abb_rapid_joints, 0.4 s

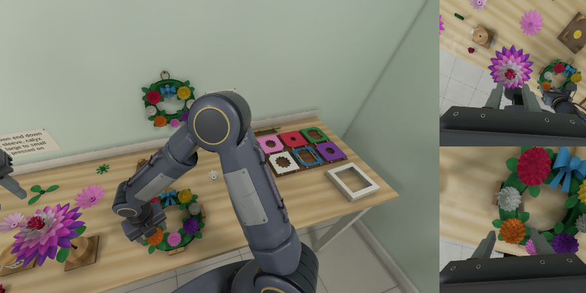R joints -29 48 12 107 -36 45 59, 361 41 71, 0 0 -100, 17 -98 0, 66. L joints -20 14 -17 80 -16 88 15, 447 268 343, 0 0 -100, 20 -98 0, 36. Torso joints 508. Base. Camera 44 -37 723, 62 -33 -71, -47 -88 0
T_ROB_R: MoveAbsJ [-29.4,47.6,12.2,107.2,-36.1,45.3,58.7], vmax, fine, tool0;
T_ROB_R: g_MoveTo 66.3;
T_ROB_L: MoveAbsJ [-20.1,13.5,-17.3,80.1,-15.9,88.3,15.2], vmax, fine, tool0;
T_ROB_L: g_MoveTo 35.8;
Set_torso [507.6];
Set_base [0.0,0.0,0.0];

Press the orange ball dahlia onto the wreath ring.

T_ROB_R: MoveAbsJ [-26.7,35.3,18.0,106.7,-30.0,57.9,53.1], vmax, fine, tool0;
T_ROB_R: g_MoveTo 80.3;
T_ROB_L: MoveAbsJ [-20.1,13.6,-17.3,79.9,-15.9,88.5,15.2], vmax, fine, tool0;
